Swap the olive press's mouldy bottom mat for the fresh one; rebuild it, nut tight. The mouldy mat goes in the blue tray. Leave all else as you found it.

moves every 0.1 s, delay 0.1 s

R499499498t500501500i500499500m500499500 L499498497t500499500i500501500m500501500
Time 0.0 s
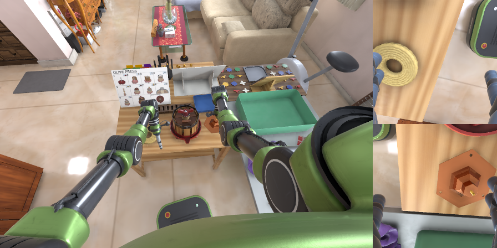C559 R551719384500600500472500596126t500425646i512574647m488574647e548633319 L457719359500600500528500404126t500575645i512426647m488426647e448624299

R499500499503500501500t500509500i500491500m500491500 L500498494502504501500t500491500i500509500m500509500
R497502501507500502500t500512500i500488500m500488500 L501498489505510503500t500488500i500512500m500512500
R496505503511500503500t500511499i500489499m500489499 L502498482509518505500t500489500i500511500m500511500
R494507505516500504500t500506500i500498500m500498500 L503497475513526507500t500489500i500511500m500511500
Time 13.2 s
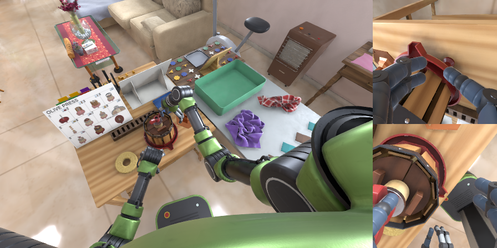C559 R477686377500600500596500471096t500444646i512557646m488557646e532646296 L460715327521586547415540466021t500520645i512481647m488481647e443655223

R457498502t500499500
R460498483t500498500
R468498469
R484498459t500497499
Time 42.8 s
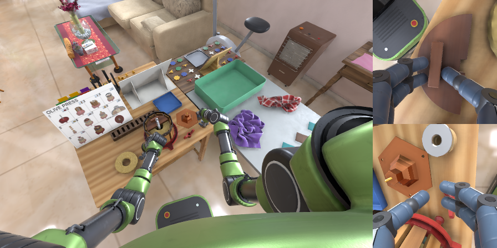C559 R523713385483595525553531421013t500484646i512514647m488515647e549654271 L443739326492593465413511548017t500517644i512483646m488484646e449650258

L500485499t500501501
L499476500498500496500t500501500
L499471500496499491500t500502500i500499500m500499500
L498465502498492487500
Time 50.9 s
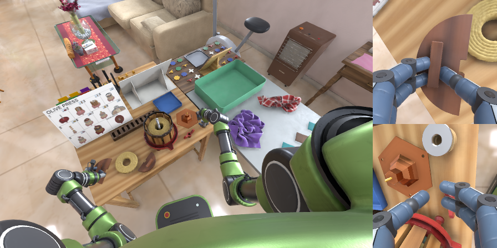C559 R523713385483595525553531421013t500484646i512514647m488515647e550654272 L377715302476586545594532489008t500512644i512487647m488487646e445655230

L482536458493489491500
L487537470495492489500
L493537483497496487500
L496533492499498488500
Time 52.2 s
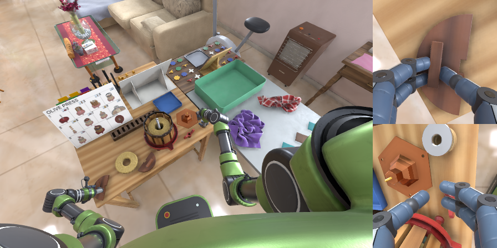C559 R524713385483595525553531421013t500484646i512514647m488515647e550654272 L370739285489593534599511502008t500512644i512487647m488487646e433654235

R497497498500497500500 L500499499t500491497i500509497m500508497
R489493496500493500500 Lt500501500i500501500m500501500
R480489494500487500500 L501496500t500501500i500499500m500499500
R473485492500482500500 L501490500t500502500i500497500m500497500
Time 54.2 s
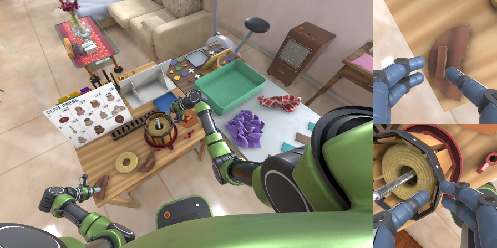C559 R481691374469595501595531498013t500484646i512514647m488515647e541649291 L370727285477591534597524502026t500522645i512479647m488479646e443655230

R501499499
hold
hold
hold
L501500500
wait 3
R501509499
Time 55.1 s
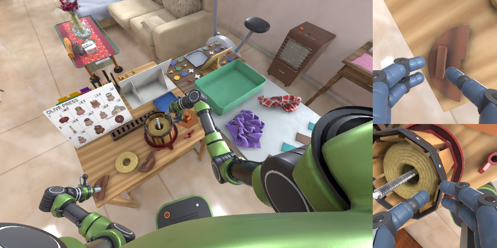C559 R480690374469595501595531498013t500484646i512514647m488515647e541649291 L370727285477591534597524502026t500522645i512479647m488479646e443655230

R501518499
R501525499
R501525499
R501520499
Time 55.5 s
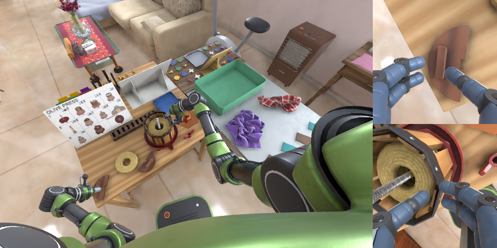C559 R480696374469595501595531498013t500484646i512514647m488515647e541649291 L370727285477591534597524502026t500522645i512479647m488479646e443655230

R501515499t500505500i500496500m500496500
R500509499i500495500m500495500
Rt500506500i500495500m500495500
Rt500506500i500495500m500495500
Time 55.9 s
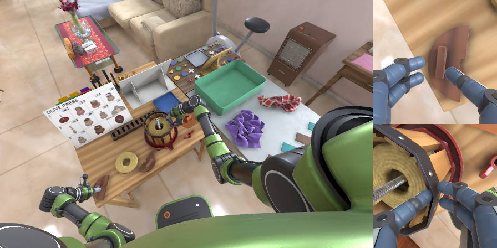C559 R480701374469595501595531498006t500488646i512511647m488512647e541649291 L370727285477591534597524502026t500522645i512479647m488479646e443655230

Rt500506500i500495500m500495500
Rt500502500i500495500m500495500
Rt500505497i500496498m500496498
Rt500514491i500490494m500490494
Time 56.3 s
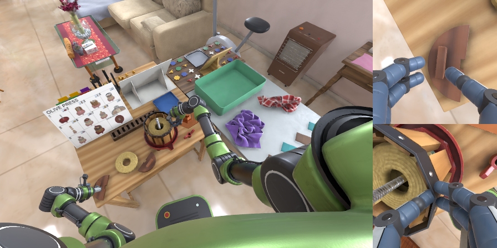C559 R480701374469595501595531498000t500492646i512507647m488508647e541649291 L370727285477591534597524502026t500522645i512479647m488479646e443655231

R501500500t500523486i500484491m500484491
R501497500t500523486i500483491m500483491 L506495504499498499500t500499500i500501500m500501500
R501493499 L515486513498495498500t500493498i500505499m500505499
R501486499 L526476524497490497500t500498500i500502500m500502500
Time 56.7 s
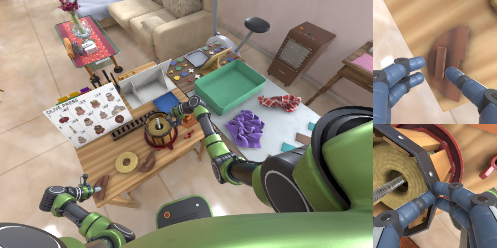C559 R481701374469595501595531498000t500493645i512507646m488507646e541649291 L371726286477592533597524503025t500521645i512480647m488480646e443655230

R501477499 L536468533496486496500t500493498i500506498m500506498
R501467499 L541463539496484496500t500499500i500501500m500501500
R501456499 L544460541496483495500t500502501i500499501m500499501
R502449500 L545459542496483494500
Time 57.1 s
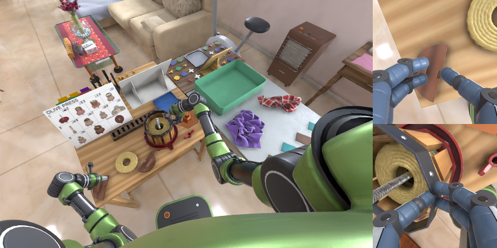C559 R480694374470595501595530498000t500493645i512507646m488507646e541649291 L382716297476594524596521516015t500516644i512484646m488484646e447655228

R502447500 L545459542496483494500
R509452505500502502500 L545461543495482494500
R519462511501508502500 L546462544495482494500
R531469520503514503500 L547466545496482494500
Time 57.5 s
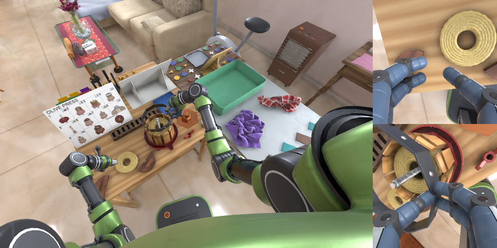C559 R483677375470595502595530496000t500493645i512507646m488507646e541649293 L399702313478597513591516537020t500519645i512482647m488482647e445655229

R540473526504518503500 L549471547496482493500
R545474530505520504500 L551479548497482493500
R548474531505521504500 L552486549498482492500
R546476530505521503500 L552492549498482492500
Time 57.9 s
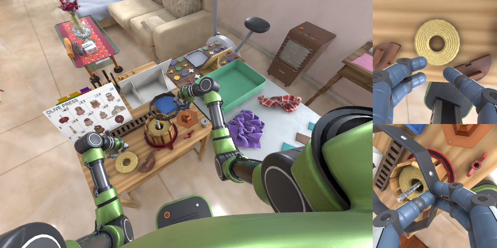C559 R494669384469594511592533480000t500493645i512507646m488507646e544649293 L413694326482598505584513552020t500519645i512482647m488482647e442655235

R541478526504519503500 L552496549499482492500
R530483519503514502500 L552498550499482493500
R517489510502508502500 L552499550499482493500
L549499547499484493500
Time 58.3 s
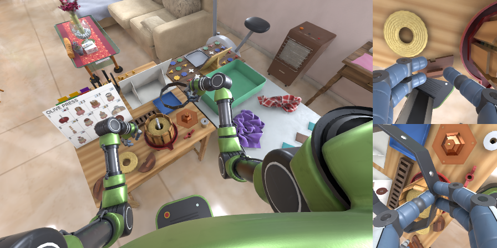C559 R507663392470593521586536463000t500493645i512507646m488507646e547649293 L430693343490599499572508568020t500519645i512482647m488482647e440653246

L543499542499485493500
L532499531499489495500
L519499517
hold
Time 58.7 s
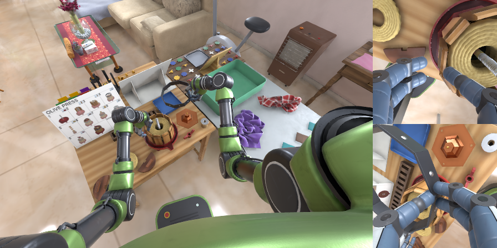C559 R508663393470593522585537462000t500493645i512507646m488507646e547649293 L444693356497600496561505579020t500519645i512482647m488482647e442650259

R500497498501500502500
hold
R500498499
R500498499501500501500
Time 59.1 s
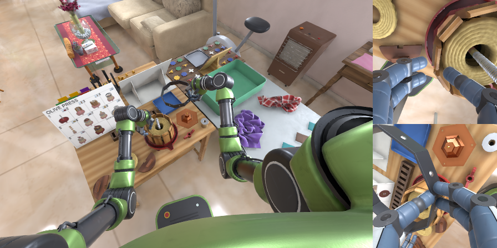C559 R508662393469593522585537462000t500493645i512507646m488507646e547649293 L445693357497600496560504580020t500519645i512482647m488482647e442650259

hold
R500498499
hold
R499498498 L499499498
hold
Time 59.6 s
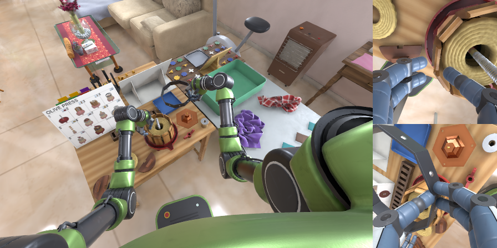C559 R508663393469592522585537462000t500493645i512507646m488507646e547649293 L445693357497600496560504580020t500519645i512482647m488482647e442650259

hold
hold
L499511499501499500500
L499523498
L499532498
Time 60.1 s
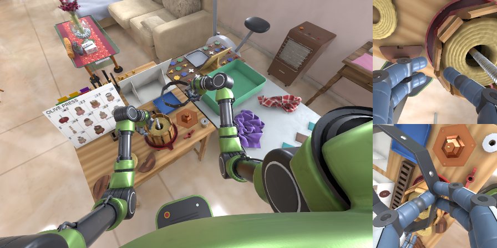C559 R508663393469593522585537462000t500493645i512507646m488507646e547649293 L445693357497600497560504580020t500519645i512482647m488482647e442650259

L499533498
L500527499
L500521499t500496500i500505500m500505500
L500512499i500506500
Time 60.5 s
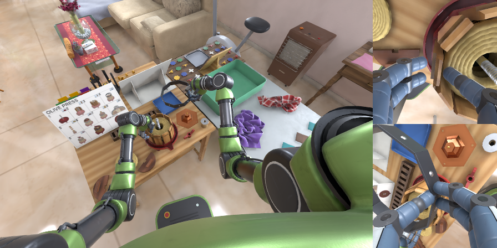C559 R508663393469593522585537462000t500493645i512507646m488507646e547649293 L445704357497600497560504580020t500519645i512482647m488482647e442650258

L500506499t500495500i500506500m500505500
Lt500496501i500506500m500506500
Lt500501501i500501500m500506500
L499503497t500498499i500504499m500503499
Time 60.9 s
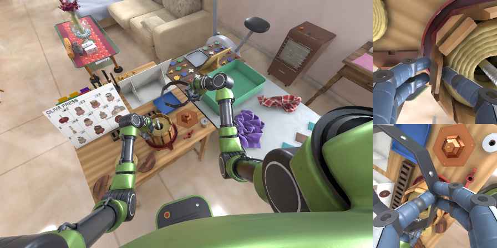C559 R508663393469592522585537462000t500493645i512507646m488507646e547649293 L445707357498600498560503580011t500515645i512487647m488487647e442650258

Lt500492496i500508496m500507496
Lt500485493i500512494m500510494
Lt500484493i500512495m500511495
L499500497t500485494
